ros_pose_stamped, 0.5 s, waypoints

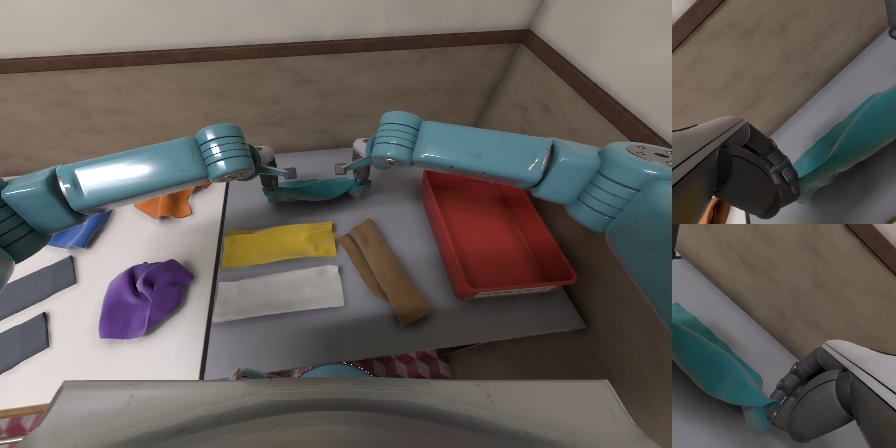R 563 -57 100, 1 4 -100, 99 12 1, 1, tips 16 41 122, 21 56 124, 4 58 124. L 539 146 101, 1 -4 -100, -100 -9 -1, 0, tips 16 -42 122, 20 -56 124, 4 -58 124. Base. Head 0 57. Camera 143 0 555, 54 0 -84, 0 -100 0
right_pose: {position: {x: 0.5629, y: -0.0572, z: 0.0999}, orientation: {x: -0.661, y: -0.750, z: -0.017, w: 0.011}}
right_gripper: {position: 0.0008}
right_thumb: {thumb_x: 0.0163, thumb_y: 0.0413, thumb_z: 0.1220}
right_index: {index_x: 0.0211, index_y: 0.0564, index_z: 0.1238}
right_middle: {middle_x: 0.0041, middle_y: 0.0578, middle_z: 0.1243}
left_pose: {position: {x: 0.5387, y: 0.1465, z: 0.1010}, orientation: {x: 0.739, y: -0.673, z: 0.018, w: 0.010}}
left_gripper: {position: 0.0000}
left_thumb: {thumb_x: 0.0158, thumb_y: -0.0420, thumb_z: 0.1217}
left_index: {index_x: 0.0205, index_y: -0.0561, index_z: 0.1239}
left_middle: {middle_x: 0.0044, middle_y: -0.0577, middle_z: 0.1237}
base: {forward: 0.0000, left: 0.0000, turn_left: 0.000}
head: {pan: -0.001, tilt: 1.000}

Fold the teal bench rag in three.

right_pose: {position: {x: 0.5300, y: -0.0609, z: 0.0912}, orientation: {x: -0.661, y: -0.750, z: -0.016, w: 0.012}}
right_gripper: {position: 0.0013}
right_thumb: {thumb_x: 0.0163, thumb_y: 0.0444, thumb_z: 0.1210}
right_index: {index_x: 0.0210, index_y: 0.0539, index_z: 0.1229}
right_middle: {middle_x: 0.0041, middle_y: 0.0587, middle_z: 0.1237}
left_pose: {position: {x: 0.5064, y: 0.1429, z: 0.0912}, orientation: {x: 0.739, y: -0.673, z: 0.015, w: 0.011}}
left_gripper: {position: 0.0002}
left_thumb: {thumb_x: 0.0165, thumb_y: -0.0438, thumb_z: 0.1209}
left_index: {index_x: 0.0207, index_y: -0.0535, index_z: 0.1229}
left_middle: {middle_x: 0.0044, middle_y: -0.0576, middle_z: 0.1237}
base: {forward: 0.0006, left: -0.0006, turn_left: 0.000}
